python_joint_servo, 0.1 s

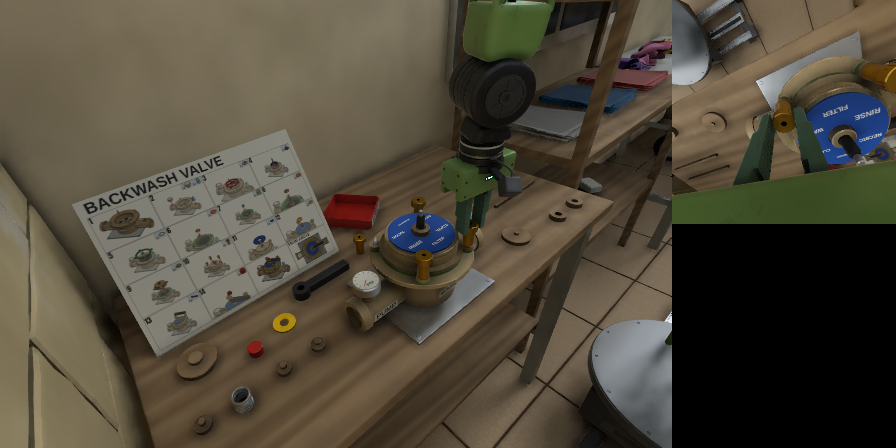R joints -5 52 123 -1 6 -112, 720 58 138, 0 0 -100, 88 47 0, 26. Torso joints 861. Base. Camera 911 567 529, 7 -82 -57, -99 -1 -11
arm.servo_j([-0.089, 0.901, 2.139, -0.022, 0.100, -1.953])
arm.gripper.move(0.026)
torso.move(0.861)
base.move(0.000, 0.000, 0.000)

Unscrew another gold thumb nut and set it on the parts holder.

arm.servo_j([-0.088, 0.902, 2.134, 0.007, 0.112, -2.340])
arm.gripper.move(0.018)
